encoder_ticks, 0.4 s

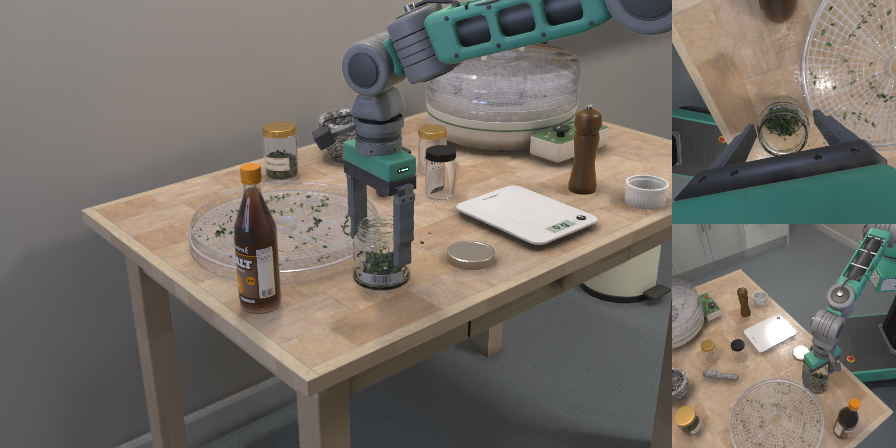R joints -50 72 2 42 0 64 -65, 483 504 58, 0 0 -100, 91 42 0, 97. Torso joints 469. Camera -655 699 623, 90 -11 -42, -13 -99 -3
1480,2867,2070,2528,2046,2777,1310,97,469

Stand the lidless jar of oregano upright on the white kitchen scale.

1480,2868,2070,2527,2047,2777,1310,89,469
